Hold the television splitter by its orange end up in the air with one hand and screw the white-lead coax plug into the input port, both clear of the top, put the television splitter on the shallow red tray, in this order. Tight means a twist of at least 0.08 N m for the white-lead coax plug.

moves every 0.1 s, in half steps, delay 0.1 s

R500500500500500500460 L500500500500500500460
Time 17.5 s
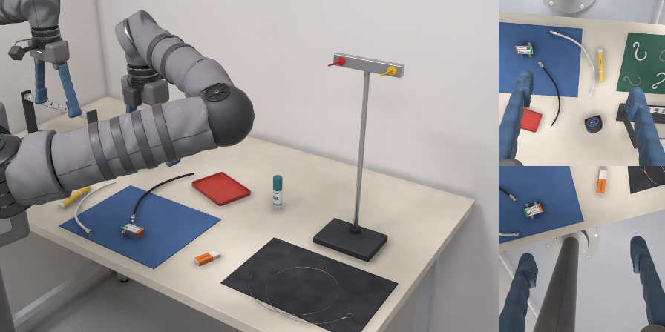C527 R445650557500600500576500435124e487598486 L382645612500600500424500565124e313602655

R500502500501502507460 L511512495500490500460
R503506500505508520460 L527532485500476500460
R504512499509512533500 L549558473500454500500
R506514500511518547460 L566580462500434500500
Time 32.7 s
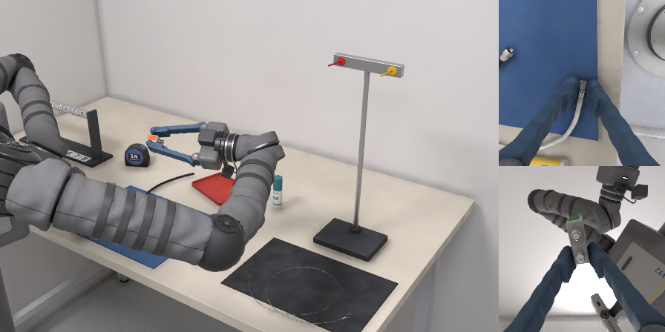C527 R442649577404500528477558421016e483653478 L396719590522596518428529437011e347632650

L502498496509500489500e676310390
L498496507510498493500e664324365
L494498514e607382394
L494498514504496502513e547444445
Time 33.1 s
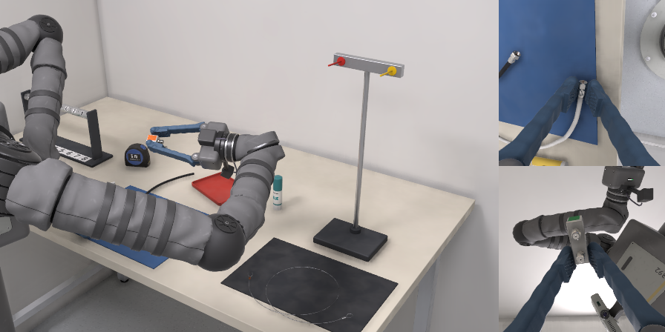C527 R442649577404500527478558421016e483653478 L396719589530593523430538439011e374603636

Le512482483
hold
hold
hold
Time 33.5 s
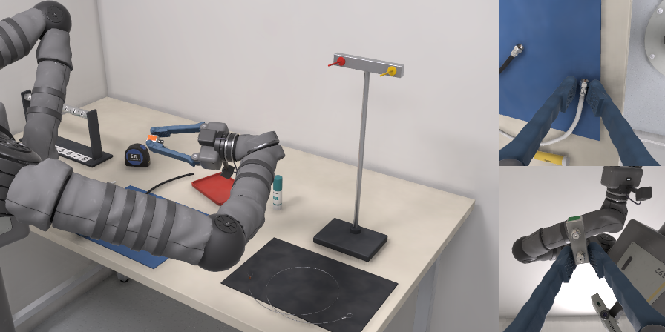C527 R442649577404500528477558421016e483653478 L396718591529592526431539439021e379595629

hold
L494506497493502510500e475506523
L492508497478502526500e430506560
L492510497463500543500e398514582
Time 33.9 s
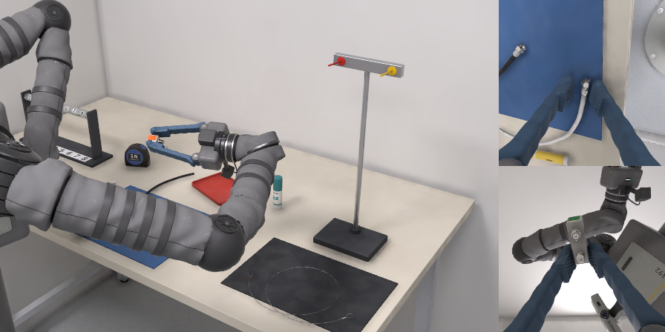C527 R442649577404500528477558421016e483653478 L396718591528593525431538439023e379595630

L494514497457500548500e400528577
L497516494462500538500e427538557
L500512494475500523500e458532534
L502508496487500509476e481520515
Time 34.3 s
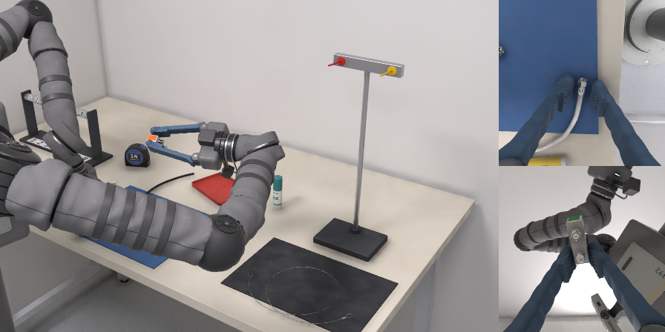C527 R442649577404500528477558421016e483653478 L395720591504600505425506434024e364598642

hold
hold
hold
hold
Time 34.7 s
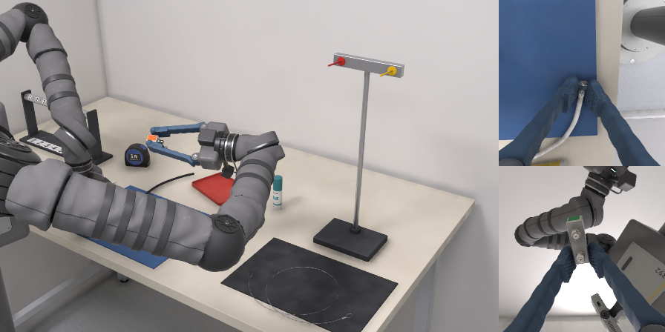C527 R442649577404500528477558421016e483653478 L395720591500600500425499434010e361600644

hold
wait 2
L500488500e487502507
L501468501e473502515
L504440504e454496521
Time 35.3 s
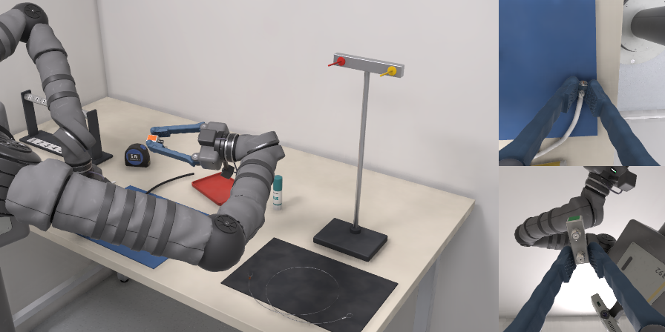C527 R442649577404500528477558421016e483653478 L395720590500600500425500434010e361600644

L511418509e451476518
L519398518499500501500e452452510
L530386526496500507500
L541382538488498517500
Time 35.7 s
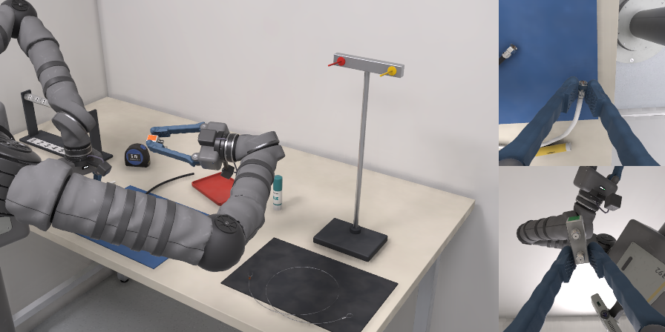C527 R442649577404500528477558421016e483653478 L397708592500600500425500434010e353596647

L552384547481494523500
L563394553472484529500
L570402557465476533500
L573412558461466534500
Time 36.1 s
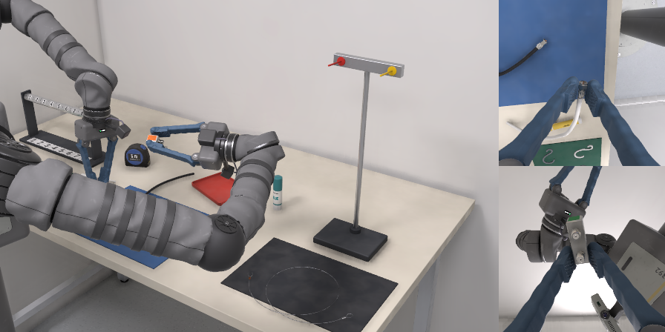C527 R442649577404500528477558421016e483653478 L405688600489599490428486432010e348587646

L569414550459462533500
L547408524459458530500
L523400492460458527500
L506404448458458523500
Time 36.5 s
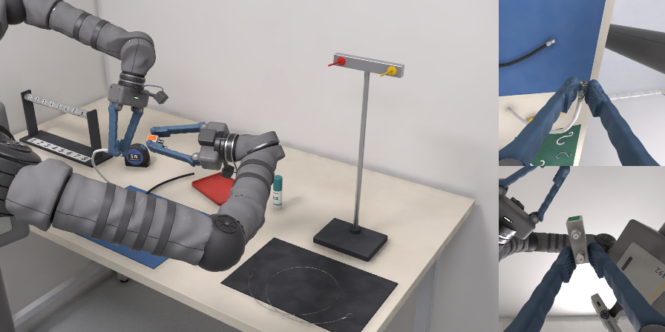C527 R442649577404500528477558421016e483653478 L416673608476590464449457426010e353588644

L504420417457460521500
R496500504 L523450407463466519500
R490500510501500499500 L544474418470474515500e530532497
R484500512504500499500 L556492440478482509500e546528487
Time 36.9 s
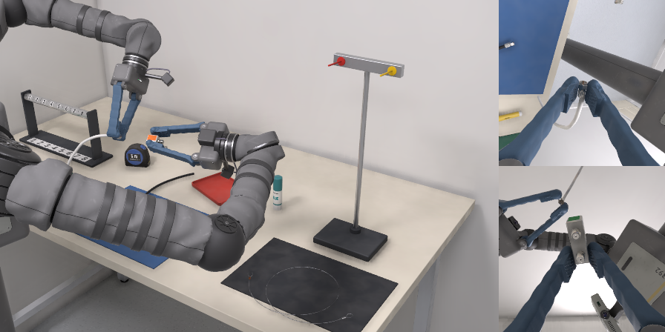C527 R442649577404500528477558421016e483653478 L418658597477576439473434430010e352591646

R483500514506500497500 L555502459486490505500
R484500512 L546506476
R487500509504500499500 L534506487
L520502492
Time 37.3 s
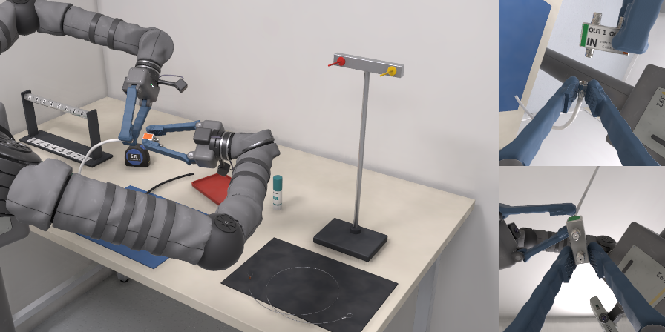C527 R439649579404501528478560423016e482654480 L427657588478568430481426435010e360595643

hold
hold
hold
hold
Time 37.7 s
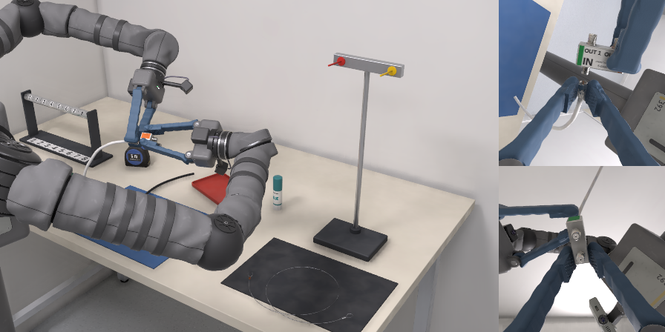C527 R438649580404500528478561424016e482655481 L429658587479568429481426435010e362596642

hold
hold
hold
L506502497
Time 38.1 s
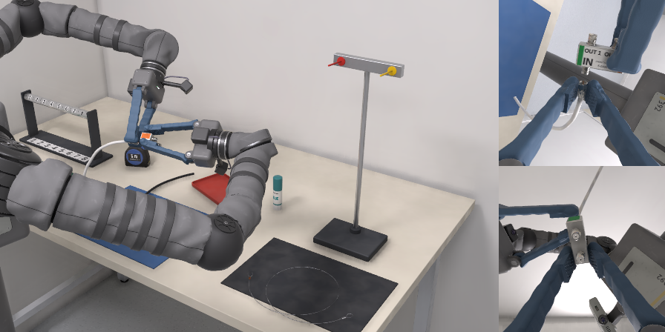C527 R438649580404500528478561424016e482655481 L429658587479568429481426435010e362596642

L509502495500498500500
L511502495
L510500496
L509500497
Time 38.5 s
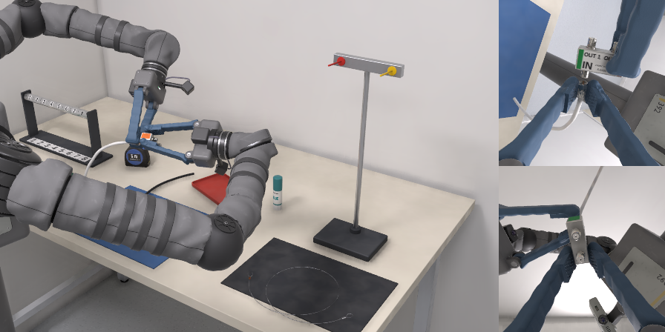C527 R438649580404500528478561424016e482655481 L430658587479568429481426435010e363596642

hold
L504500499
L504500499
L506500497
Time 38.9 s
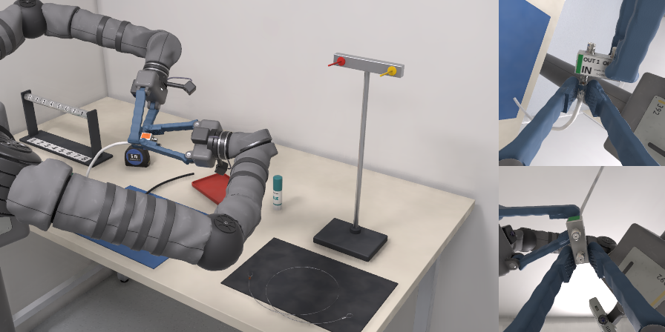C527 R438649580404500528478561424016e482655481 L432658587480568429481426435010e364596641

L504500499
hold
hold
R499498501
